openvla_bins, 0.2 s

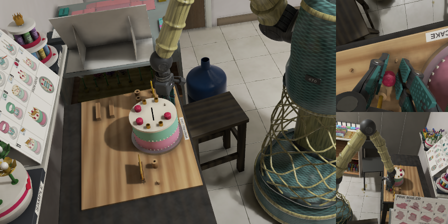R -1 -31 1587, 11 71 70, -34 69 -64, 23. Camera 1104, -11 -71 -69

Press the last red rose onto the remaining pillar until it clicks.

128 128 128 128 128 128 30
